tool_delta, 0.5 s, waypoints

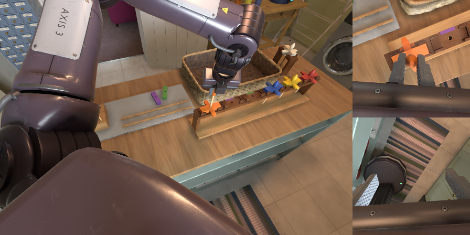R 554 366 62, 0 100 0, 80 0 -59, 110. L 143 417 417, 4 94 34, 100 0 -10, 17. Base. Head 36 54. Camera 1542, 0 81 58, 100 0 0

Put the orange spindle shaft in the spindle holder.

R501500500500500500500 L477500563500499500483 B500500500
